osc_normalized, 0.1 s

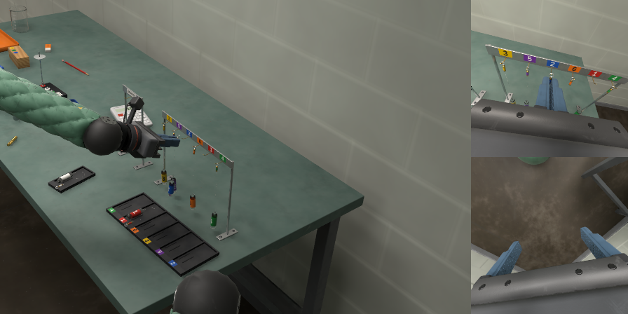R 641 23 213, 0 0 -100, 0 100 0, 110. L 528 757 215, 71 59 -37, 64 -77 0, 3. Camera 644 -522 998, 3 84 -54, 100 1 7

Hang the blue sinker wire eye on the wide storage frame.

[0.000, 0.000, 0.000, 0.000, 0.000, 0.000, -1.00, 0.002, 0.005, -0.006, 0.000, 0.000, 0.000, 0.91]
